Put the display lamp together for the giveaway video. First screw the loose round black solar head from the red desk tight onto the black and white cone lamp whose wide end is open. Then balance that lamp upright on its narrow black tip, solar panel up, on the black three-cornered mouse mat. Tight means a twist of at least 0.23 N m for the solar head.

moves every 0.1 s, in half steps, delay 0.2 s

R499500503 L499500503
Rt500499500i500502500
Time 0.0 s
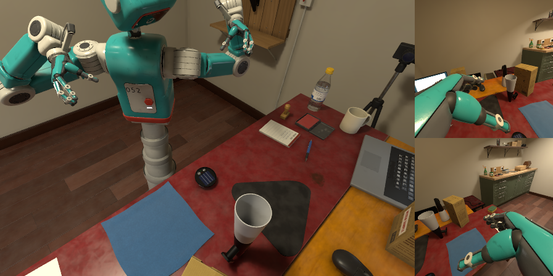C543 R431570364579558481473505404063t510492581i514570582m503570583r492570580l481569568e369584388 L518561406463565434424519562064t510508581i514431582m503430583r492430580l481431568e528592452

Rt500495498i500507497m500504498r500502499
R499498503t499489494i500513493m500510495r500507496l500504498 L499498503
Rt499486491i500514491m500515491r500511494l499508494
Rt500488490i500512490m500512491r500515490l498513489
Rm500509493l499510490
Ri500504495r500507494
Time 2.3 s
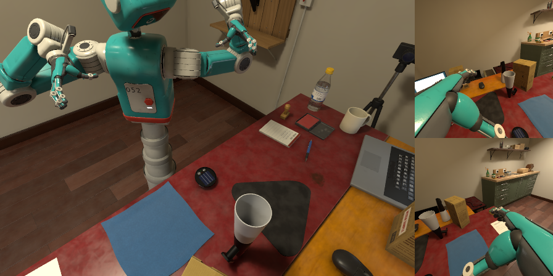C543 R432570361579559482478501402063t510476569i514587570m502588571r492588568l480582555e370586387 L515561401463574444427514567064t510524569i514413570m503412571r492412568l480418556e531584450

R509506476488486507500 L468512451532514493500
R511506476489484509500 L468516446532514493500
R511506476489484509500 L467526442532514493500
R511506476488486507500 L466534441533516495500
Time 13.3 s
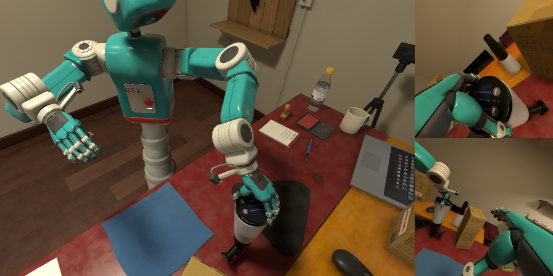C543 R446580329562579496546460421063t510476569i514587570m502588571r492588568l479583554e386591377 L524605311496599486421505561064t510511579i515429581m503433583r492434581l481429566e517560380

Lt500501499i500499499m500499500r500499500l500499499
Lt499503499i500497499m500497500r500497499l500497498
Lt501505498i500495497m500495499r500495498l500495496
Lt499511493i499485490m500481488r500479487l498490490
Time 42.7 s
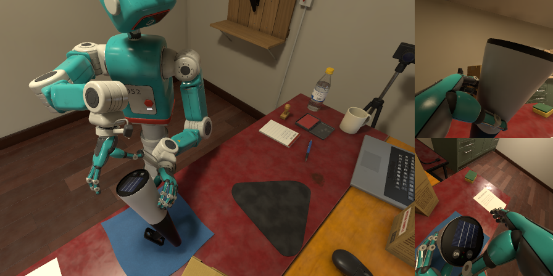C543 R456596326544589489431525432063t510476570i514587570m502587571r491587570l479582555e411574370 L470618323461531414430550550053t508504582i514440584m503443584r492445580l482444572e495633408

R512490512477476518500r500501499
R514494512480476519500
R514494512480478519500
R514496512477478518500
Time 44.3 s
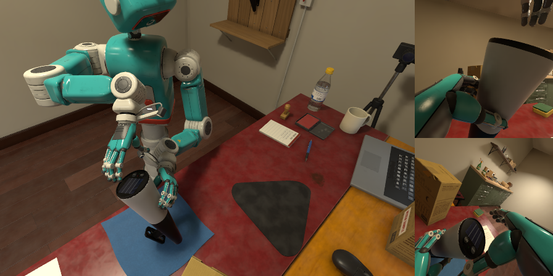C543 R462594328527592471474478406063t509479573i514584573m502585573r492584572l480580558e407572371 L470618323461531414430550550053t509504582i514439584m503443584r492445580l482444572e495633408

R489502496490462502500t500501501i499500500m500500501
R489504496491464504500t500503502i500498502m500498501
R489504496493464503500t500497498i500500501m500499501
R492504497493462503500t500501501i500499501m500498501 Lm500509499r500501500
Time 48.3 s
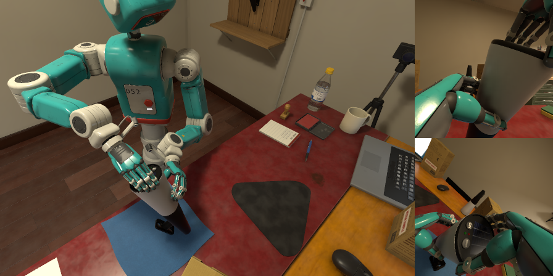C543 R472601331533594493566471431063t510488580i514570582m503570582r492567580l481565569e400576371 L480618331467529410419541542053t507504582i513440584m503443584r492445580l482444572e497633416

R561500541503484518500 L548500545502482519500e507498541
R563502540503484518500 L550502546503482516500
R562504543503484516500 L548506547503484516500
R551512539501486513500 L539512540502486514500
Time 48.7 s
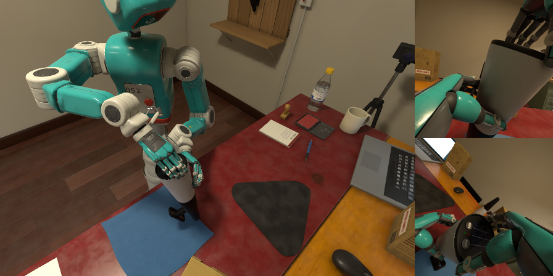C543 R485601339521598499577482439063t510488580i514570582m503570582r491567580l481565569e412572371 L491619341475527407410529532053t507504582i512440584m503443584r492445580l482444572e499632426

R531524528501492508500 L525522528501492508500
R512526517 L512524517502496504500t507480502i500506501
R502520510 L503516507
R498514505 L499510503
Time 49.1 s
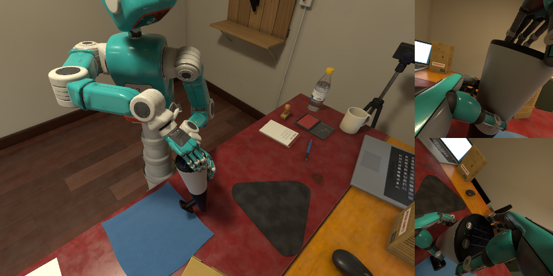C543 R492605344516599500581487443063t510489580i514570582m503570582r491567580l481565569e420573372 L496623346478527406407524528053t507504582i512440584m503443584r492445580l482444572e498631434

R497510503 L499506503
R497506503t500515503i498491502r501497501 L499502503
R497504503 L499500503
Lt508480502r500499500
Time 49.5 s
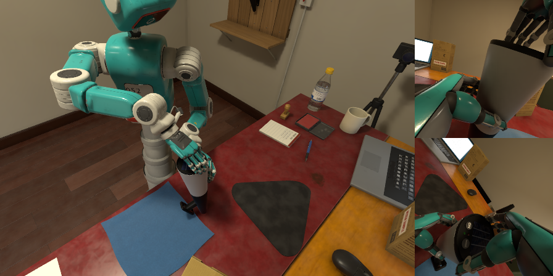C543 R492607344516599500581487443063t510489580i514571582m503571582r491568580l481565569e420574371 L496625346478527406407524528053t507504582i513440584m503443584r492445580l482444572e497631435

hold
Ri499489503m500493501
hold
Lr500501500
L496498502
Rt499513502m500492501
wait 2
R499506503 Lt504491501i500504500m500505499
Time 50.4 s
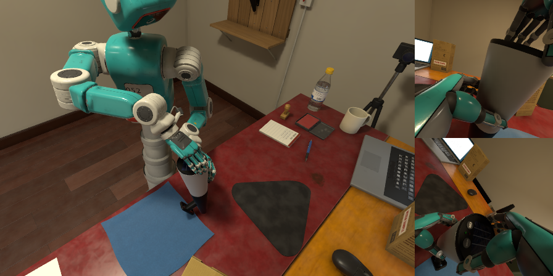C543 R492607344516599500581487443063t509490580i513572581m502572582r491569580l481565569e421574371 L496625346479527406407524528054t508504582i513439584m503441584r492445580l482444572e497631435

Rt500512502i500488503r501496501 Lt500501500i500501500m500501500
Lt500502499i500498500m500498500r500498500
R498506501 Lt500504499i500496499m500496500r500495500l500497500
Lt501508496i500488495m500485497r500483499l500489496
L498500501498500501500t501510496i501487494m500482495r500483498l500485492
Rt498511502 L496504495493500505500t501506497i501487494m500488496r500486496e498502494
L494506492489500509500i501495497r500493497e498504490
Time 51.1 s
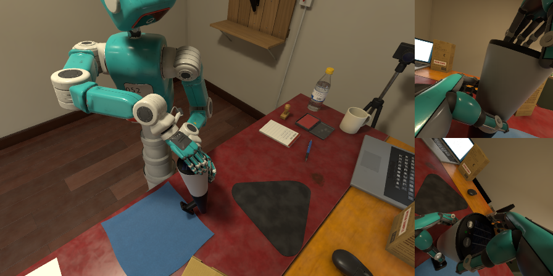C543 R492607344516599500581487443063t510490580i514572581m503572582r492569580l481565569e421574371 L496625346478526406407523528064t509512579i513430582m503428582r491430580l482435569e497631435

L493508488486502513500i501498498l499495497e501504487
L494508487486502513500i500499499l499497498e504504483
L494508487486502513500t501500500i500498498e504502483
L495508489486500513500i500497498l499498498e496504485
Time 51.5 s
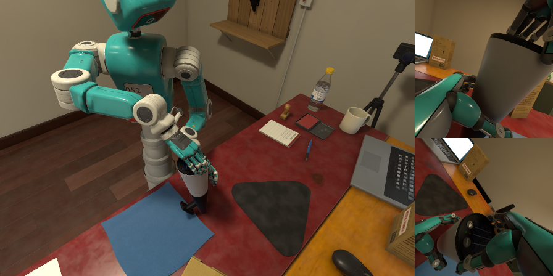C543 R492607344516599500581487443063t510490580i514572581m503571582r492569580l481565569e421574371 L495626343476517404406519527064t509514578i514427581m503424580r491424577l482428565e497632432

L495504493491500508500i500497498
Li501497498l500499499
Li501498497
Li501498497
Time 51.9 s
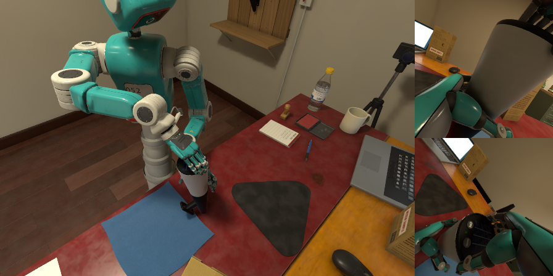C543 R492607344516599500581487443063t510490580i514571581m502571582r492569580l481565569e421574371 L494627341475507403404514526064t510514578i514425580m503424580r491424577l481426563e496632431

Lt500496502i500504501m500506503r500506503l500505504
Lt500495503i500499499
Li499497498m500506502r500506502
Lt500495502i500496498m500506501r500505501l500505503
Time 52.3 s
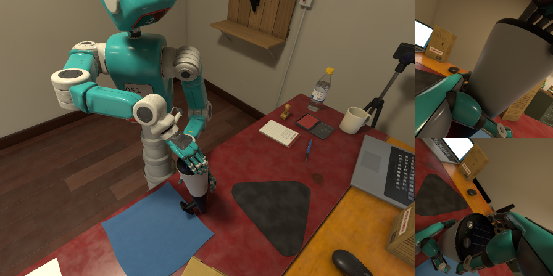C543 R492607344516599500581487443063t510490580i514571581m503571582r492569580l481565569e421574371 L494627341475508404405514526064t510512579i514425579m503426581r491426579l481428565e496633431

Ri499487504m501492502 Lt500494501m500505500r500504500
Lt500495501i500498499m500506500r500506500l500503502
Lm500505500r500506500l500503501
Lt499501500m500506500r500506500l500503501
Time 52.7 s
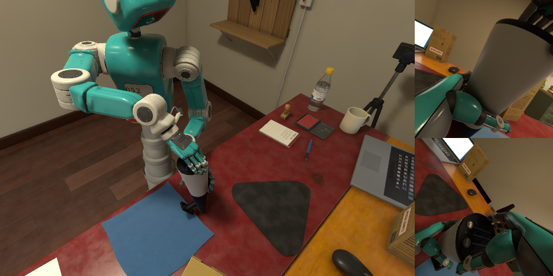C543 R492607344516599500581487443063t510490580i514572581m503571582r492569580l481565569e421574372 L494627341475508404405514526064t510505582i514421577m503434582r491434580l481434569e496633431

Lm500505500r500506500l500502501
Lt500495500m500505500r500506500
Lt500496501m500500501r500498500l500506502
Lt500492501i500502501m500501500r500495500l500499500
Lt500489502i500504502m500504500r500496500
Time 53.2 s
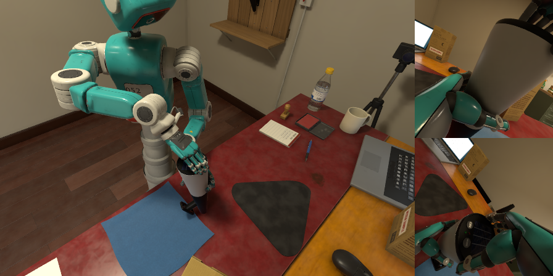C543 R492607344516599500581487443063t510489580i514571581m503571583r492568581l481565569e421574371 L494627341475508403405515526064t510504582i514420576m503439583r491439580l482438571e496632431

Lt500486501i500505502r500497500
Li500505502r500501500l500502501
Lt500489501m500505500l500503501
R497506503 Lt500491501
Lm500506500
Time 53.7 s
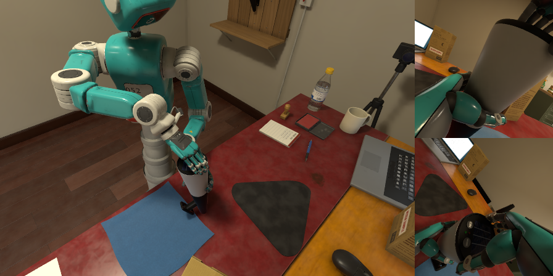C543 R492607344517599500581486443063t510490580i514572581m503571583r492569581l481565569e421574371 L494627341475508403405515526057t510500583i514427579m503438583r491436580l481436570e496633431

Rt500512503m500492501r500497501 Lm500506499r500499500
Rt500514503i499484504m500491501 Lt501487501i500501501m500507499
R498506501500508500500t500520503i499481504m500489501r501496501 Lt501479500i500505502m500509499
R498506501502516499500t500521503 Lt502478499i500506502r500501500
R499506503503520501500t500521503 Lt502478499m500510499r501504501l500502501
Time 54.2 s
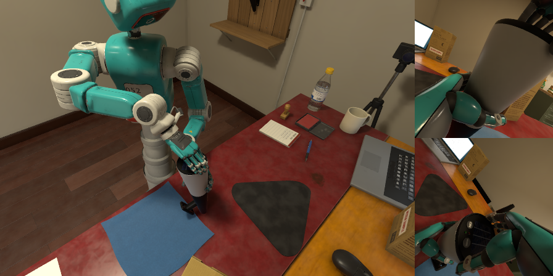C543 R492607344517599500580486442063t510489580i514571581m503571583r492568581l481565569e421574372 L494627341475508404405515526057t510500583i514428579m503439583r491436580l481437570e496633431

R499506503504522500500t501521503i499481504m499489501 Lt502480499i500503501m500511499
R499506503503516501500t503521503r500496501 Lm500513498r500503500l500504502
Rt505521504 Ll499500500
Rt507521504i497481504 Ll500503501
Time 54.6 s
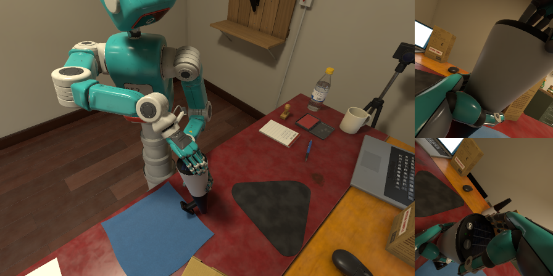C543 R492607344517599499572488431063t506490580i515571582m504571583r492569581l481565569e422573372 L494627341474508404405515527052t509497583i514432581m502439583r492437581l481435570e496632431

Rt509521504 Lm501511498r500499500l500507503
Rt510524504i497481503m498489501 Lt503477498m501511498
R496506502502508499500t510525504i497480503 Lt503475498i499502500m500512498
R496506502502514499500t510526504m498489501e501512497 Lr500503500
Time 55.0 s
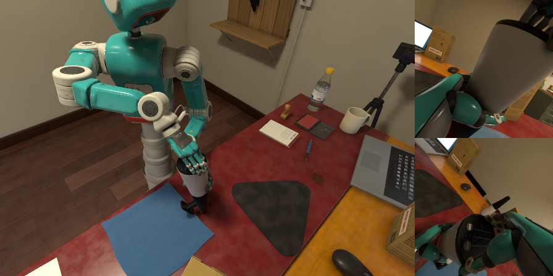C543 R492607344516599499571487431063t507489580i515570582m504571583r492569581l481565569e422572372 L494627341474508404405515527052t509498582i514433581m503439583r492437580l481436570e496632431

R496506502503516501500r499496501
R498506501504516500500
Lr500499500
Rt510526503m498488501
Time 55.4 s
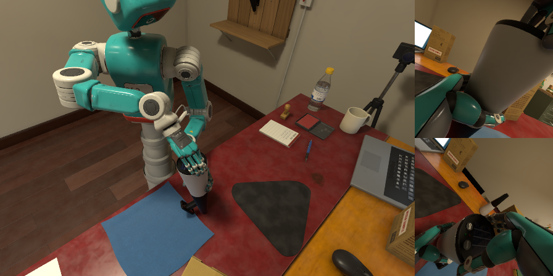C543 R492607344517599499566488426063t508489580i514570582m504571583r491568581l481565569e422573372 L494627341474508404405515527051t509498582i513434581m502440583r491438580l481436570e496632431

hold
Li501500500r500502500
Rt508519504i499485503m499491501r501498500
Rt502506502i500495502m499497501r500499500
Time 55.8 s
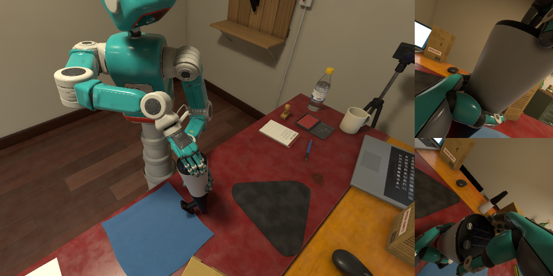C543 R492607344517599500565489424063t510489580i513571582m504571583r491568581l481565569e423573372 L494627341474508404405515527051t509498582i513434581m502439584r491437580l481436570e497632431

Rt499499499i500501499m500501499r500501500l500501500
Rt499497498i499502498m501503498r499503499l500503499 Li500502501r501500500
Rt500495497i499504497m501505497r500505497l500504497
Rt501490494i499515488m500513490r500513492l498516487
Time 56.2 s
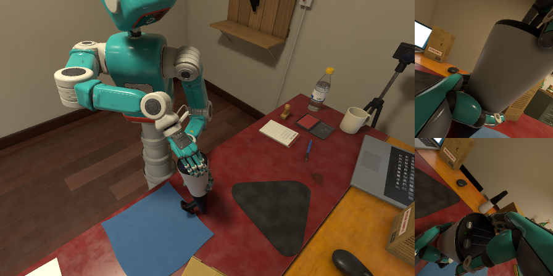C543 R492607344517599500564489424063t509487579i515574580m504573582r491570580l481566569e423573372 L494627341474508404405515527052t510498582i514433581m502439583r492437580l481436570e496632431

Rt500489491i498516486m499514489r501516490 Li500502500r500502500
Rt501493493i499512487m499510492l499510491
Rt501497496i500503497r500506495l500504495 Lt498477497i501504501m501513497r500501500l501503501
Rl500502497
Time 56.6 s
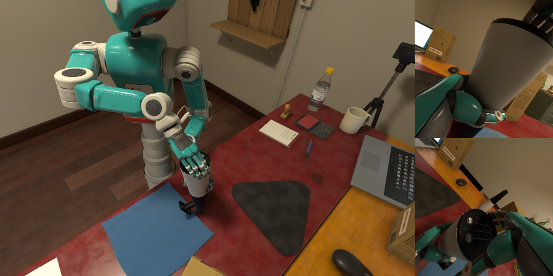C543 R492608344517599500564489424063t509477572i513588570m503586572r491584572l480580558e422574372 L494627341475508404405515526051t513496583i513432580m502439583r492437580l480438571e496632431

Ri500498503 Lt495478497m501514497l502503501
Ri500498502r500501499
hold
Lt495478497i502504501l502504501
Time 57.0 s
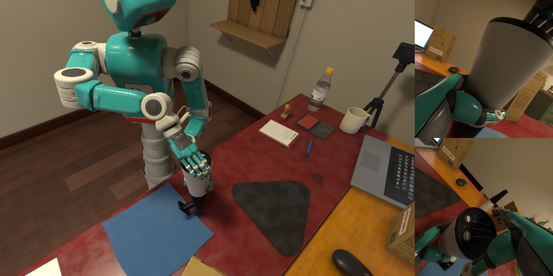C543 R492608344517599500564489424063t510475570i514588569m503588571r491588569l480582556e422573372 L494627341475508403405514526051t513496583i513432580m502439583r492437580l481437571e496632431

hold
hold
hold
R497500503 Lt495477497i501502501m501513498
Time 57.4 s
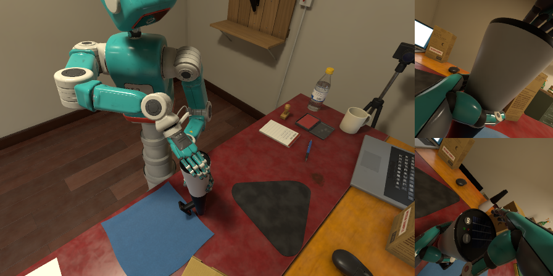C543 R492608344517599500564489424063t510475570i514587570m503588571r491588568l480582555e422573372 L494627341475508404405514526051t511497582i514433581m502439583r492437580l481437570e496632431

R495500504
hold
Lt494477497i501503501l503504501
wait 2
R495470504 Lt494479497m501512498l502505502
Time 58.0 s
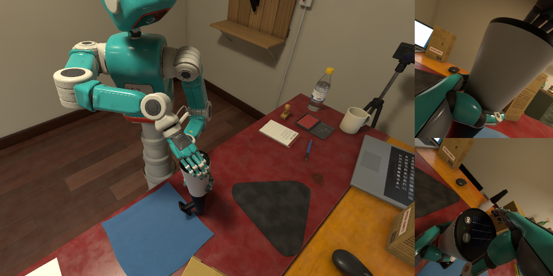C543 R492608344517599500564489424063t510475570i514587570m503588571r491588568l480582555e422574372 L494627341475508404404514526051t511497582i514432581m503439583r492437580l481437570e496632431

R487442506 Lt493480498i500502500
R462430508499502498500
R436432508499506498500 L501496502t494481498i500501500
R410448508499516494500e415480499 L512476502i500499500m500511498
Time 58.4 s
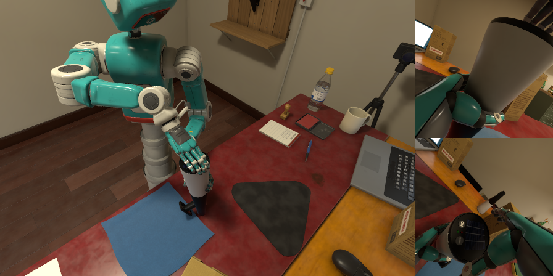C543 R490600344517599500563489423063t510475570i514587570m503588571r491588568l480583555e418568372 L494627341475508404404514526051t510497582i514433581m503439583r492437580l482437571e496632431

R395468508499524487500 L527456502500496500500t496482499
R388478509498530486500 L558462503501484502500t497482499l502506502
R387480509498532486500 L588478503500474504500t498482499i500501500
R388480509498530486500 L602492504500468504500e522496486
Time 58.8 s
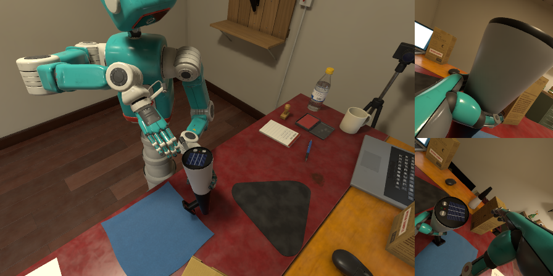C543 R471590345523597496552484416063t510475570i514587570m503588571r491588568l480583555e398565373 L499622341477508403404514524052t508497582i514432580m503439583r492437580l481437570e500631430

R388480509498530486500 L606500503501466506500e523496482
R388482509498530486500 L607502502501466506500e521496478
R388482507498530486500 L607502502501466506500t499482499l503505502e519494474
R388480507498532486500 L606502503501466506500e519494468
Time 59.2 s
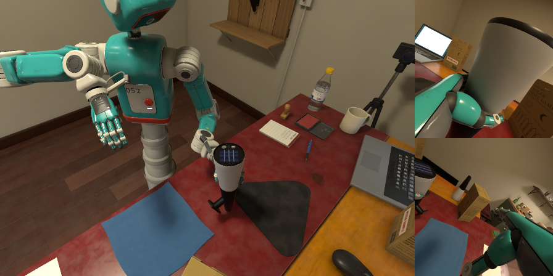C543 R447586346532594488530478407063t510475570i514587570m503588571r491588568l480583555e377567383 L521621341499508400400510502052t508497582i514432580m503439583r492437580l481437571e505630427

R391480510499530487500 L604502503501468506500e520494465
R408484509498526490500 L590502503502472504500e516494467
R429488507499520492500 L569500503502478504500t499482499r500500501l502504501e513494470
R460492504 L538500503501486502500e507496480
